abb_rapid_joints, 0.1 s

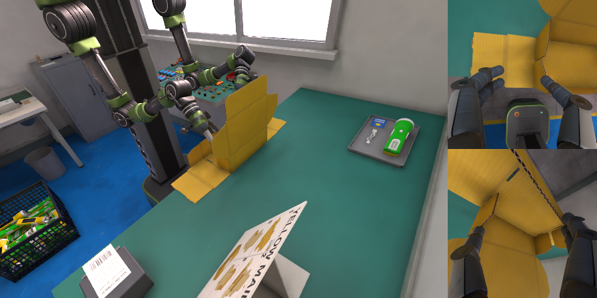R joints -18 5 114 -20 -77 -118, 565 -61 94, 27 36 -89, -80 60 0, 126, tips 0 -74 146, 12 72 146, -12 73 147. L joints 12 3 117 53 -99 85, 543 196 108, 47 -14 -87, -6 -99 12, 60, tips 0 39 145, 12 -38 147, -12 -37 146. Torso joints 585. Base. Camera 1082 -510 602, -57 53 -63, 74 66 -12
T_ROB_R: MoveAbsJ [-18.3,5.3,114.3,-20.1,-76.9,-118.0], vmax, fine, tool0;
T_ROB_R: g_MoveTo 126.1;
T_ROB_R: Set_thumb [0.0,-73.8,145.5];
T_ROB_R: Set_index [11.5,72.4,146.4];
T_ROB_R: Set_middle [-11.5,72.8,146.6];
T_ROB_L: MoveAbsJ [11.6,2.8,117.3,53.1,-98.9,85.4], vmax, fine, tool0;
T_ROB_L: g_MoveTo 60.0;
T_ROB_L: Set_thumb [0.0,39.4,145.2];
T_ROB_L: Set_index [11.5,-38.0,146.7];
T_ROB_L: Set_middle [-11.5,-37.4,146.3];
Set_torso [585.3];
Set_base [0.0,0.0,0.0];

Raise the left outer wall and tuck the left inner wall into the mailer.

T_ROB_R: MoveAbsJ [-17.9,5.5,112.6,-19.0,-76.9,-118.2], vmax, fine, tool0;
T_ROB_R: g_MoveTo 114.2;
T_ROB_R: Set_thumb [0.0,-70.9,146.5];
T_ROB_R: Set_index [11.5,72.3,146.8];
T_ROB_R: Set_middle [-11.5,66.9,148.7];
T_ROB_L: MoveAbsJ [12.9,0.3,118.9,52.8,-97.5,81.4], vmax, fine, tool0;
T_ROB_L: g_MoveTo 60.6;
T_ROB_L: Set_thumb [0.0,40.2,145.9];
T_ROB_L: Set_index [11.5,-38.1,146.6];
T_ROB_L: Set_middle [-11.5,-37.8,146.0];
Set_base [0.0,-0.2,0.0];
